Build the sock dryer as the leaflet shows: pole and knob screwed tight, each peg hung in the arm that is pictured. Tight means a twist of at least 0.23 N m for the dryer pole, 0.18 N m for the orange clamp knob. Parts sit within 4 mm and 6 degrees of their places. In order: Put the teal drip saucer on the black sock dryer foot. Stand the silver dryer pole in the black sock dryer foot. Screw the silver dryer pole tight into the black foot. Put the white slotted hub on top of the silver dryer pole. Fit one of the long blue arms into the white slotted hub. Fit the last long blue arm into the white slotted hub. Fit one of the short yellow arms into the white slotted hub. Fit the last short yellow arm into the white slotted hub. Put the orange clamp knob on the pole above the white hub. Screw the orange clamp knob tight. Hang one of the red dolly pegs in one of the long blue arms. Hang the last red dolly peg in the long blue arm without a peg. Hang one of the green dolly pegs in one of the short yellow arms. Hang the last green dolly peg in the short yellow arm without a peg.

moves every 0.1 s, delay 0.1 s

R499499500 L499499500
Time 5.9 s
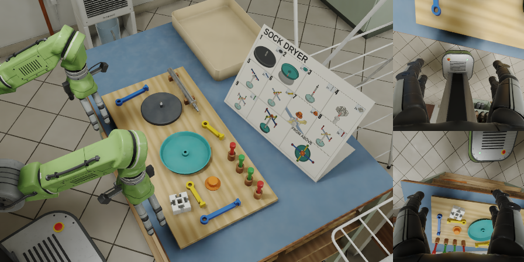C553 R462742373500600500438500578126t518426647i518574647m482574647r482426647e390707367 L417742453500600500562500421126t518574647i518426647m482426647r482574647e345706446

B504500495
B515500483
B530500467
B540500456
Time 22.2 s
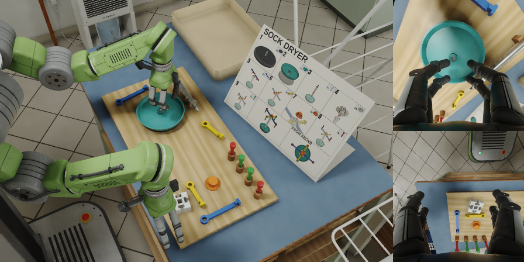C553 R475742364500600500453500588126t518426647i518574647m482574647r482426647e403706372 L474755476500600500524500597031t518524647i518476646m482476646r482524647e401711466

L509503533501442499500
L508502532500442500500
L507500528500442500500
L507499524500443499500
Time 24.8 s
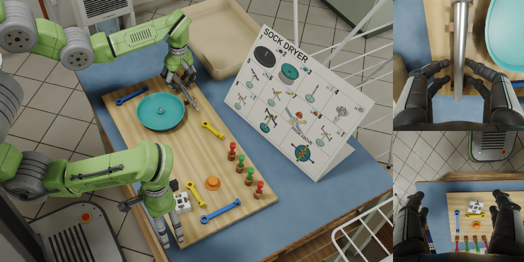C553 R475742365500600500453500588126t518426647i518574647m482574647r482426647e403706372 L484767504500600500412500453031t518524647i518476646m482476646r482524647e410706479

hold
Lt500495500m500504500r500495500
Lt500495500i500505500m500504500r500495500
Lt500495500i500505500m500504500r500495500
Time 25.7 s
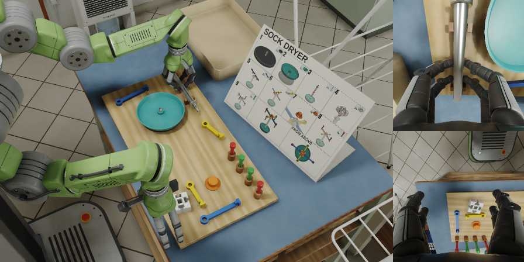C553 R475742365500600500453500588126t518426647i518574647m482574647r482426647e403706372 L484767504500600500412500453016t518516647i518484647m482483647r482516647e410706479

Lt500476488i500533482m500531483r500468482
hold
Lt500478489
Lr500470483
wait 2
R514498503500499500500t500505500i500495500m500495500r500505500 L499487500
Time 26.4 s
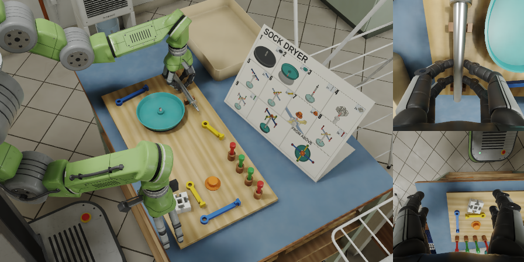C553 R475742365500600500453500588126t518426647i518574647m482574647r482426647e403706372 L484767504500600500412500453013t518514646i518485646m482485646r482514646e410706479

R531498506500497500500t500511500i500489500m500489500r500511500e530492498 L499475499e501497501
R546497508500496500500t500511500i500489500m500489500r500511500e542485498 L498469497500501500500e502497501
R552496508500496499500t500509499i500489499m500489499r500511499e547482499 L496471493e503498500
R545495507500497499500t500507500i500489500m500489500r500511500e541487500 L492479483500503501500e501500499
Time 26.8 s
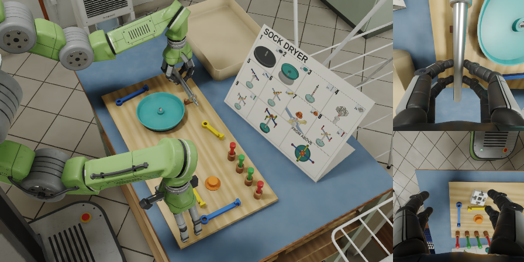C553 R492741367498600500449499586106t518439647i518561647m482561647r482439647e419701371 L483757503501600500411501454013t518514646i518485646m482485646r482514646e410706478

R532496506500498498500t500505500i500489500m500489500r500511500e530493501 L487487472500505501500e492510487
R516497503t500506500i500488500m500488500r500512500e515499501 L482486464500507500500e488514483
Rt500507500i500489500m500489500r500511500 L481482462500507500500
Rt500508500i500489500m500489500r500511500 L484481468500506501500
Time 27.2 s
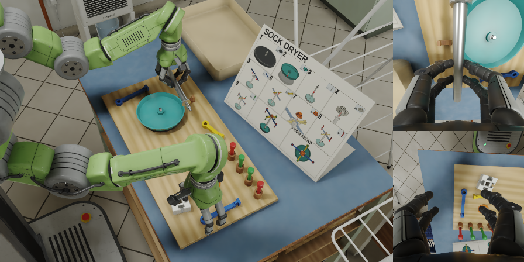C553 R501740369499600500447500585087t518445647i518549647m482549647r482451647e427699371 L478752492501600501408501461013t518514646i518485646m482485646r482514646e406710474

Rt500508500i500488500m500488500r500512500 L489487478499504501500
Rt500508500i500488500m500488500r500512500 L495492489499502501500
Rt500509500i500488500m500488500r500512500
Rt500509500i500488500m500488500r500512500
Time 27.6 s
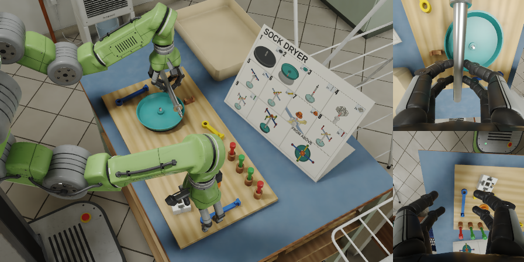C553 R501740369500600500447500585064t518455647i518535647m482535647r482465647e427699371 L475747484500600501406500465013t518514646i518485646m482485646r482514646e404711469

Rt500511500i500495500m500495500r500505500
Rt500512500i500494500m500494500r500506500
Rt500512500
R497498500t500502500i500493499m500493499r500507499 L497499500
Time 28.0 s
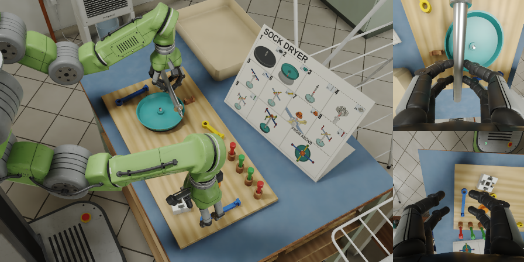C553 R501740369500600500447500585041t518469647i518526647m482526647r482474647e427699371 L475747484500600500406500465013t518514646i518485646m482485646r482514646e404711469

R497498500t500501500i500499500m500499500r500501500 L497499500
Rt500502499i500498499m500498499r500502499
Rt500510498i500490497m500490497r500510497
Rt500504500i500501500m500501500r500499500
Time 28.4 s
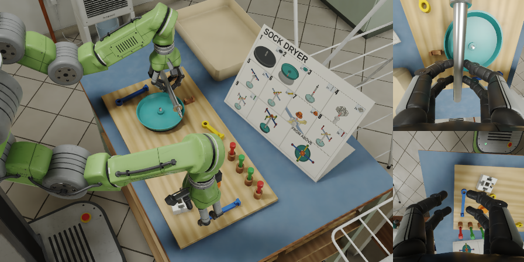C553 R501740369500600500447500585033t518473646i518522646m482522646r482478646e426699371 L475747484500600500406500465013t518514646i518485646m482485646r482514646e404711469

hold
R498500500 L498500500r500470484
R498505500e501506500 L498504500e501506500
R498510500e502511500 L499509500e501511500
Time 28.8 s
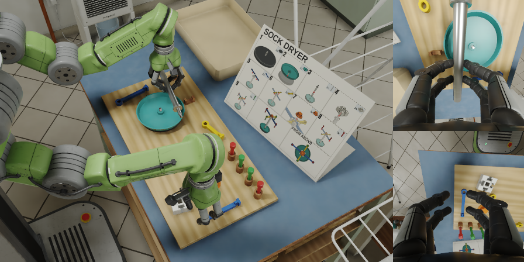C553 R501740369500600500447500585031t518476647i518523646m482523646r482477646e426699371 L474747484499600500406500465013t518514646i518485646m482485646r482514646e404711469

R499511501e502512500 L499511500e501512500
R499505501
hold
hold
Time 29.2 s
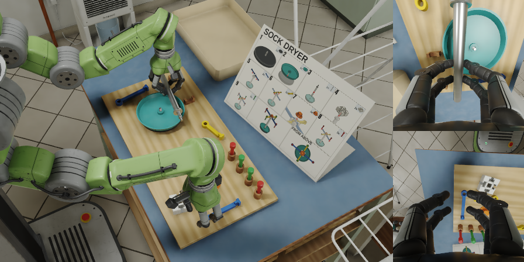C553 R501744369500600500447500585031t518476647i518523646m482523646r482477646e426703371 L475751484499600500406500465013t518514646i518485646m482485646r482514646e404715469

hold
hold
L498497497504511500500
L496495493510523501500
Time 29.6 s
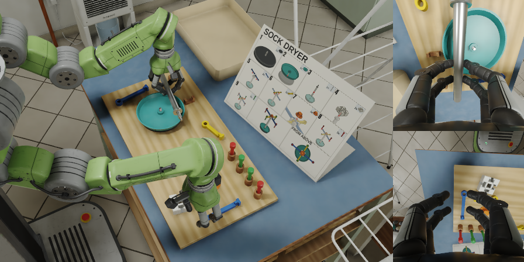C553 R500744369500600500447500585031t518476647i518523646m482523646r482477646e426703371 L474751484500600501406500466013t518514646i518485646m482485646r482514646e404715469

L495493489515536503500
L494491487518544506500
L494491487520548510500
L494492488521549514500
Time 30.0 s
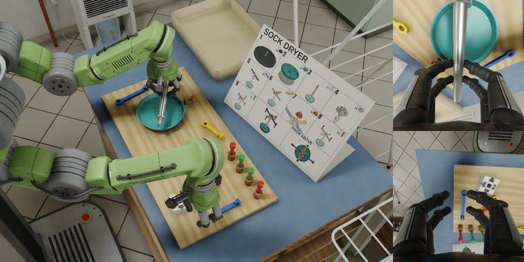C553 R500744369500600500447500585031t518476647i518523646m482523646r482477646e426703371 L473748479500596527404493528013t518514646i518485646m482485646r482514646e400715461

R499499500 L495494490521547518500
L495495491521546521500
L496496492522543524500
L496497493523541527500
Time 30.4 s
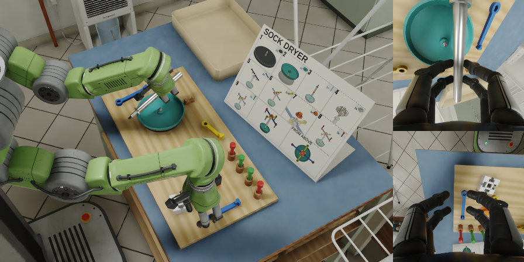C553 R501744369500600500447500585031t518476647i518523646m482524646r482476646e426703371 L471745476502583555448454572013t518514646i518485646m482485646r482514646e397715453

L497498493523538531500
L497498494524536534500
L497498494524533536500
L496498494524530538500r500471485
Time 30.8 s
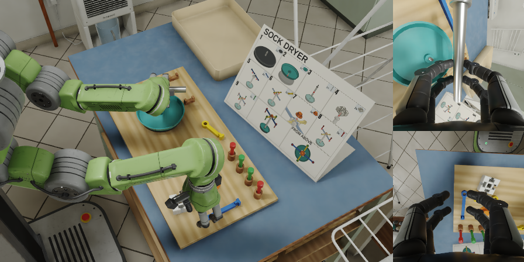C553 R501744369500600500447500585031t518476647i518523646m482524646r482476646e426703371 L471744474503561580517421559013t519514646i518485646m482485646r482514646e395714447

L497497495523526541500
L497497495524522543500
L497498495524518545500
L496499495523515546500
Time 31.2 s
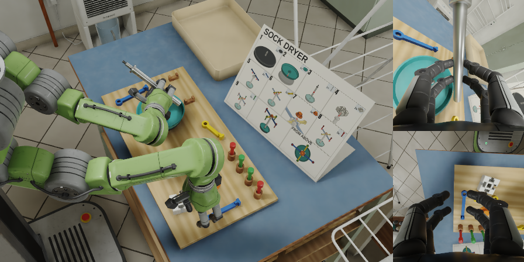C553 R501744369500600500447500585031t518476647i518523646m482524646r482476646e426703371 L470743473503535594570433523013t518514646i518485646m482485646r482514646e396712443

L496500496522511545500
L496501496521507542500
Re501501500 L497501497516504533500e518484489
L498501498510502521500
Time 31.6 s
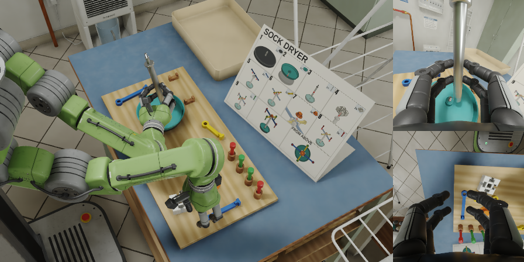C553 R501744369500600500447500585031t518476647i518524646m482524646r482476646e426703371 L469742471504504600599490496013t518514646i518485646m482485646r482514646e403707437

L498500500505501511500e507498496
hold
L498499501
hold
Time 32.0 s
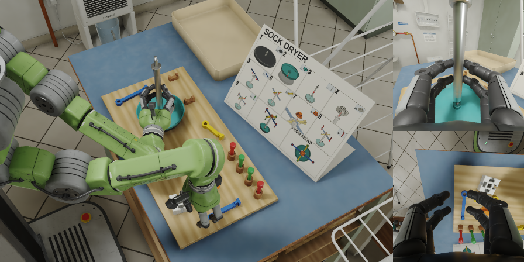C553 R501744369500600500447500585031t518476647i518524646m482524646r482476646e426704371 L469742470505500600600500495013t518514646i518485646m482485646r482514646e404706436

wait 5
L499499501
hold
hold
L499499500
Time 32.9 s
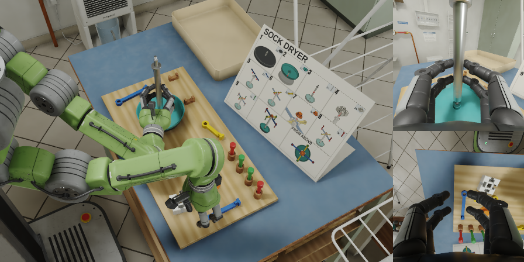C553 R501744369500600500447500585031t518476647i518524646m482524646r482476646e426704371 L469742470505500600600500495013t518514646i518485646m482485646r482514646e404706437

hold
L498501500
L498503500501500499500
L498504500502500499500
L498504500
L498505500e502503499
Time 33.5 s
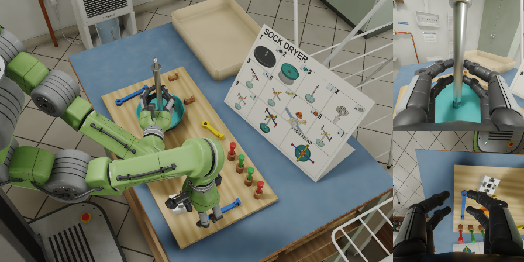C553 R501744369500600500447500585031t518476647i518523646m482524646r482476646e426704371 L469744470505498600600499495013t518514646i518485646m482485646r482514646e406706436

L498506501e501505500
L498504501e501505500
Le501502499
hold
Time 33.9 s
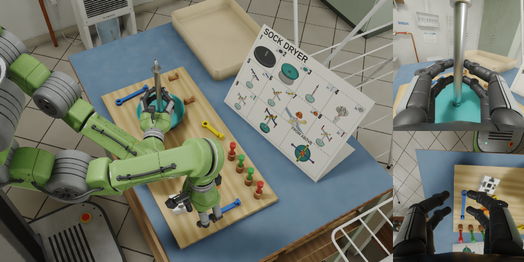C553 R501744369500600500447500585031t518476647i518524646m482524646r482476646e427704371 L469746471505498600600499495013t519514646i518485646m482485646r482514646e406707436

hold
Lt500488495i500517493m500516493r500485494
L499500499500500501500t500501500i500501500m500501500r500499500
Li500499500m500499500r500501500
L498500498500500500500t500502500i500499500m500499500r500501500
L498500489500500499500t500502499i500499499m500499499r500502499
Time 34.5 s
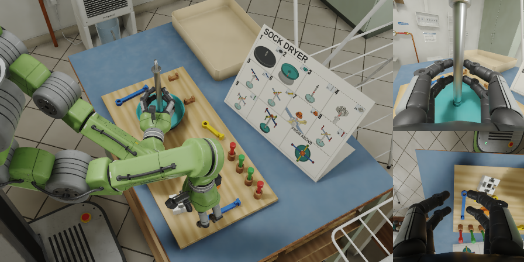C553 R500744369500600500447500585031t518476647i518524646m482524646r482476646e427704371 L469746470505499600600500495017t519516646i518483647m482483646r482516647e406707436

L497500480499500499500t500502499i500498499m500498499r500502499
L494498476491500500500t500504500i500496500m500496500r500505500
L489496478481499501500t500504501
L483493485470499502500
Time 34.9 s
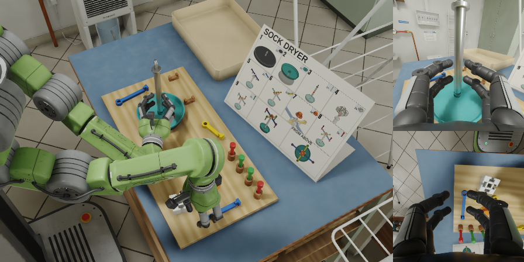C553 R501744369500600500447500585031t518476647i518524646m482524646r482476646e427704371 L468746462505507600600500495023t519520646i518480646m482480646r482519646e403706433

L480491493462500502500e461505523
L478490498456500502500i500499500e462505530
L477490501452500503500
L475490501452501504500
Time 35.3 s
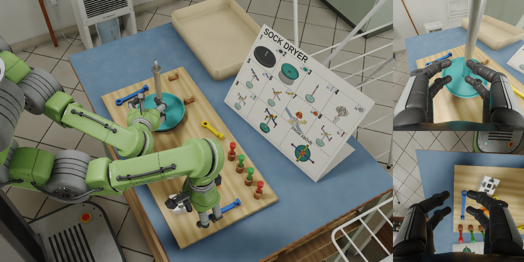C553 R500744369500600500447500585031t518476647i518524646m482524646r482476646e427704371 L460744458504559581600500495027t519521647i518479646m482479646r482521646e386708444

L474490499456503505500
L472491499460503505500
L470492501462502504500
L473494502467501503500
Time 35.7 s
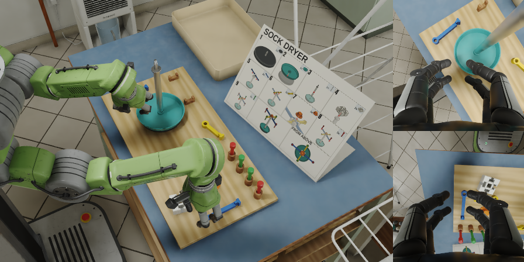C553 R501744369500600500447500585031t518476647i518524646m482524646r482476646e427704371 L450742457502593537599502490027t519521647i518478646m482479646r482521646e378706453

L480496502475501502500
L489498502485501501500
L496500501494500501500
L498501501
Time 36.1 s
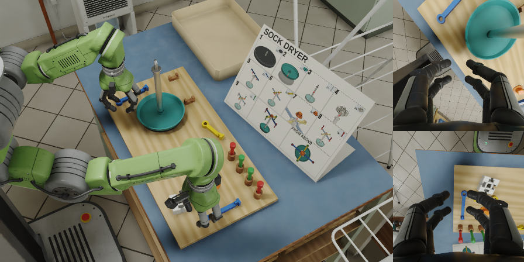C553 R500744369500600500447500585031t518476647i518524646m482524646r482476646e427704371 L442740456501600500599499487027t519521647i518478646m482479646r482521646e370706459

hold
hold
R498496501 L499497500
R498489501e501490500 L499490500e500489500
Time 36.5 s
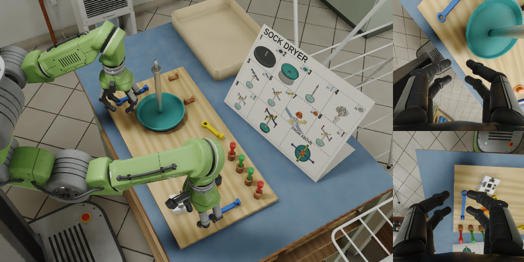C553 R501744369500600500447500585031t518476647i518524646m482524646r482476646e427704371 L442740456500600500599500487027t519521647i518478646m482479646r482521646e370706459

R499481500e501482500 L499481501e500481500
R499475500e501476500 L498474501e500476500
R498472500e501474500 L498472500e500474500
R498474500e501475500 L499474500e500475500
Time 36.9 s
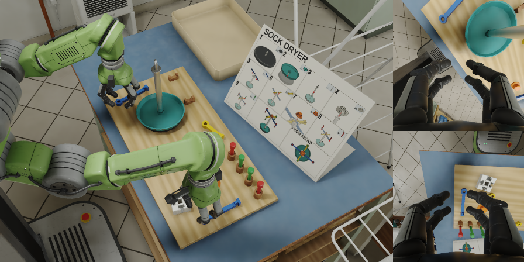C553 R501737369500600500447500585031t518476647i518524646m482524646r482476646e427697371 L442734456500600500599500487027t519521647i518478646m482479646r482521646e370699459

R499477500e501477500 L499477500e501477500
R499482500e501481500 L499483500e500482500
R499489500e500487501 L499490500e499489501
Re500495500
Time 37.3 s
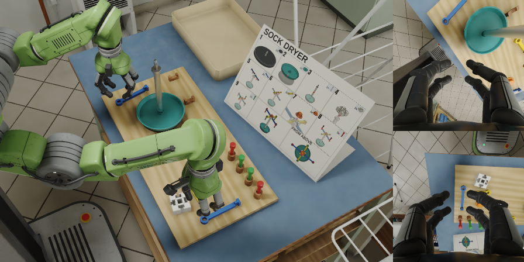C553 R501727369500600500447500585031t518476647i518524646m482524646r482476646e427688371 L442724456500600500599500487027t519521647i518478646m482479646r482521646e370689459

hold
hold
hold
R500497509500492500500t500501500i500499500m500499500r500501500 L500511502503508494500t500501500i500499500m500498501r500502500
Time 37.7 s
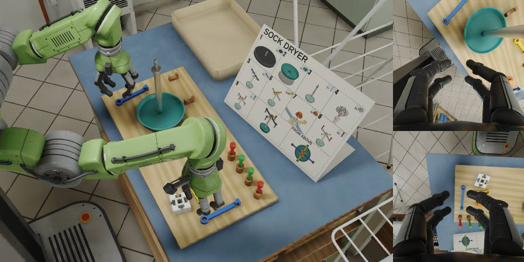C553 R501727369500600500447500585031t518476647i518524646m482524646r482476646e427686371 L442723456500600500599501487027t519521647i518478646m482479646r482521646e370688459

R501494520500482500500t500502500i500498500m500498500r500502500 L502524503508517488500t500502500i500498500m500497501r500503500
R501492536500468500500t500506498i500491498m500491498r500509498 L504541504514528482500t500502500r500502500
R499492550500457500500t500501500i500498500m500498500r500502500 L508552505520536479500e451533503
R495492560500448500500t500506499i500492498m500492498r500508498 L515552508526538477500
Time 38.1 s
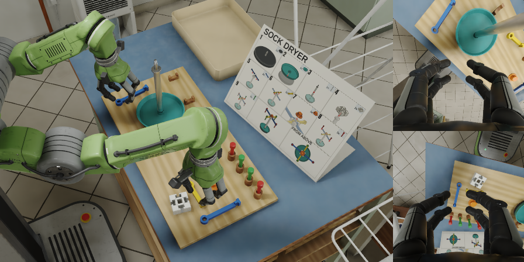C553 R502725379500600500423500563023t518480646i518519646m482519646r482481646e428683375 L445736458519597512590487458031t519523647i518477646m482476647r482524646e358703459

R490492565501444500500t500499501i500503501m500503501r500497501 L521545511529536477500
R486494565501443500500 L526538516530530478500
R485493566501443500500 L527534519529524479500
R485491565501443500500e502492521 L519528514521515484500e488506503
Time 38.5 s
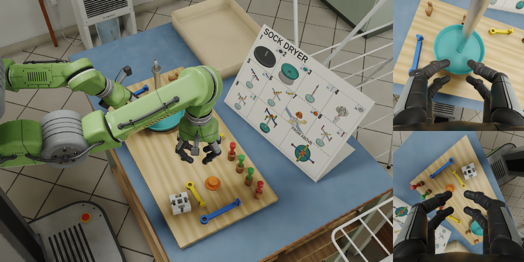C553 R498722402500600499400500498023t518480646i518519646m482519646r482481646e428679381 L454752463552580529560490421031t519524647i518476647m482476647r482524646e346708461

R484488565501443500500e504490523 L510523508512508491500e494504501
R482484563501443500500e505489524 L503513503505504496500e498503500
R481481560502443500500e505486525 L500505501e498502500
R480478556502442500500e505483525
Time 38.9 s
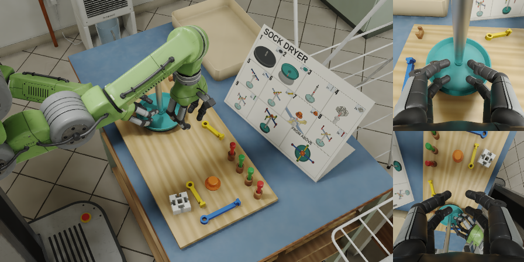C553 R491717433500600499441499419026t518479646i518521646m482521646r482479646e430673393 L460761467568565535546500411031t519524647i518476647m482476647r482524646e343710462

R478475552501442500500e503481525 L499499500e501498500
R477473546501443500500e501481523 Le500502500
R475474541501442500500e499480521 Le500505500
R474476537501442500500e497482520
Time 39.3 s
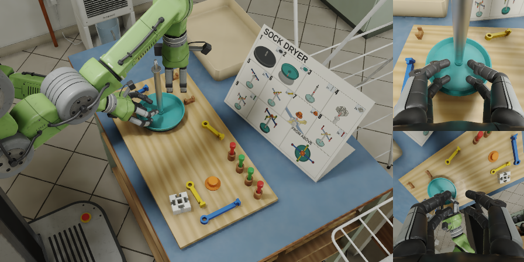C553 R482707454500600499521499402026t518479646i518521646m482521646r482479646e430665403 L460761467568565535546499411031t519524647i518476647m482476647r482524646e343711462

R473479534501443500500e495482517 Le501500500
R474490529501446501500e494488515
R477504524501452501500e493492510 Le501501500
R483519517501465500500
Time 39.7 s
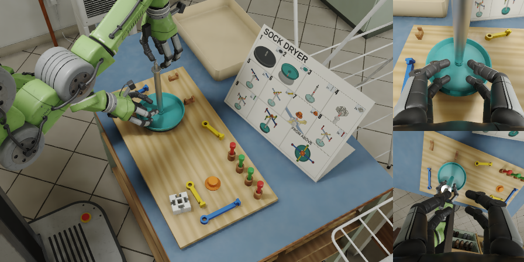C553 R473701466500600500580500440026t518479646i518521646m482521646r482479646e428660408 L460761467568565535546499411031t519524647i518476647m482476647r482524646e343710462

R489530509501478500500
R494528503501489500500
R498519500
R499509499
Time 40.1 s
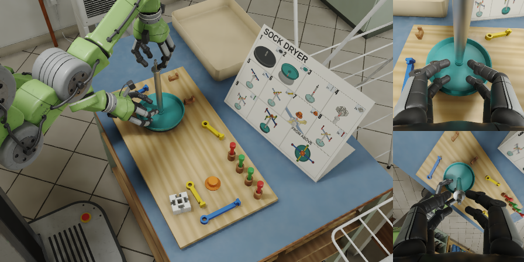C553 R468711472500600500596500473026t518479646i518521646m482521646r482479646e426663409 L460761467568565535546499411031t519524647i518476647m482476647r482524646e343711462

hold
R499500499500500500500
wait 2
R500499499
L500499499
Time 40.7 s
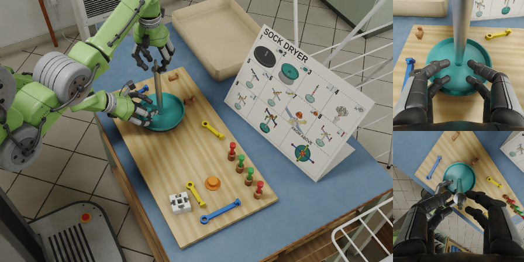C553 R468713472500600500596500473026t518479646i518521646m482521646r482479646e425665409 L460761467568565535546499411031t519524647i518476647m482476647r482524646e343711462

L501499498
hold
hold
hold
R500508499 L499501500
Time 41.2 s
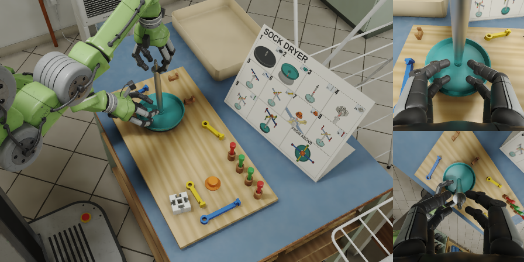C553 R468713472500600500596500473026t518479646i518521646m482521646r482479646e426665409 L461761467568565535546499411031t519524647i518476647m482476647r482524646e343711462

R501515499 L499503500501500499500
R501513499500501500500 L499504500
L499504499
hold
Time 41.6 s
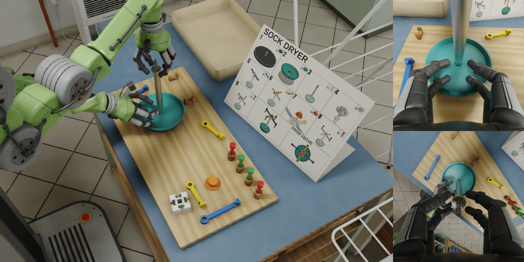C553 R469718472500600500596500473026t518479646i518521646m482521646r482479646e426667409 L461762467568564536546500411031t519524647i518476647m482476647r482524646e343711462

hold
Lm500501500
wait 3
R500499499
R501500499 Lr500501500
hold
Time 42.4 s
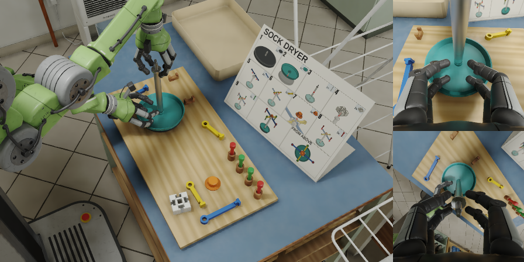C553 R469718472500600500596500472026t518479646i518521646m482521646r482479646e426667409 L461762467569563536546500411031t519524647i518476647m482475647r482524646e343711462

R501500499
Lm500502500
Lr500501501
R499499499 L498504499
L499505499
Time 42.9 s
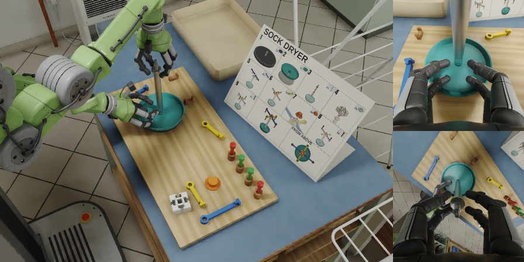C553 R469718472500600500596500472026t518479646i518521646m482521646r482479646e426667409 L461762467569563536546500411031t519524647i518476647m482476647r482524646e343711462

L499506500
hold
hold
Rt500502500i500498500m500498500r500502500
R501500499500501500500t500505500i500496500m500496500r500505500 L498507500m500503500
